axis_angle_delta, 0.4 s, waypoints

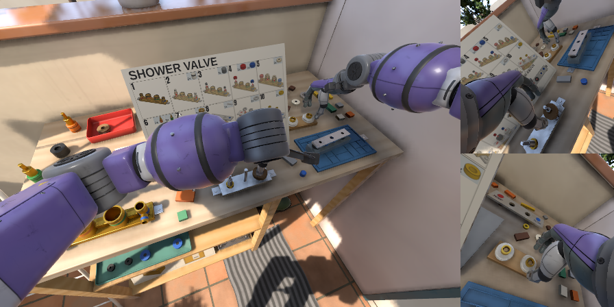R 707 -286 60, -1 0 -100, 97 23 0, 50, tips 15 15 124, 24 79 126, 6 80 125, -10 40 66. L 466 -79 88, 0 0 -100, -99 17 1, 52, tips 15 -13 124, 24 -80 125, 6 -81 125, -10 -41 66. Base. Head 0 52. Camera 173 -1 488, 62 0 -78, 0 -100 0

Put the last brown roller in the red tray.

right position: 0.0 0.0 0.0; gripper: 5.0; thumb: 0.0 0.0 0.0; index: 0.0 0.0 0.0; middle: 0.0 0.0 0.0; ring: 0.1 0.0 0.0
left position: 0.1 -0.6 -5.2; rotation: -0.46 -0.19 -0.87 0.7; thumb: 0.0 0.0 0.0; index: 0.0 0.0 0.0; middle: 0.0 0.0 0.0; ring: 0.0 0.0 -0.1
base: 0.0 0.0 0.0
